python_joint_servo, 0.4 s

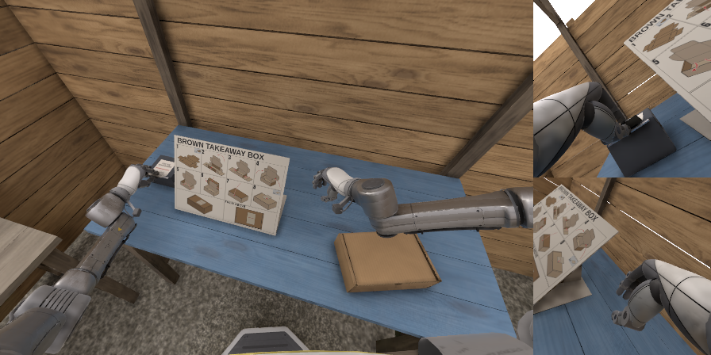R joints 49 68 -94 120 -14 -44 107, 564 -206 169, 23 15 -96, 93 25 26, 31, tips 15 27 134, 24 74 135, 6 74 135, -11 75 131. L joints 17 31 -14 52 -18 28 49, 738 418 94, 71 -23 -67, -63 21 -74, 0, tips 17 -41 134, 19 -53 135, 7 -48 68, -11 -47 60. Torso joints 870. Base. Camera 133 -3 764, 64 -3 -76, -5 -100 0
right.servo_j([0.862, 1.192, -1.639, 2.097, -0.245, -0.766, 1.859])
right.gripper.move(0.031)
right.move_thumb(0.015, 0.027, 0.134)
right.move_index(0.024, 0.074, 0.135)
right.move_middle(0.006, 0.074, 0.135)
right.move_ring(-0.011, 0.075, 0.131)
left.servo_j([0.302, 0.543, -0.251, 0.911, -0.307, 0.494, 0.859])
left.gripper.move(0.000)
left.move_thumb(0.017, -0.041, 0.134)
left.move_index(0.019, -0.053, 0.135)
left.move_middle(0.007, -0.048, 0.068)
left.move_ring(-0.011, -0.047, 0.060)
torso.move(0.870)
base.move(0.000, 0.000, 0.000)

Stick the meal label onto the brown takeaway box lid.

right.move_index(0.024, 0.073, 0.136)
right.move_ring(-0.011, 0.075, 0.132)
left.servo_j([0.290, 0.585, -0.268, 1.006, -0.322, 0.427, 0.922])
left.gripper.move(0.001)
left.move_thumb(0.018, -0.052, 0.131)
left.move_index(0.020, -0.043, 0.131)
left.move_ring(-0.011, -0.047, 0.061)
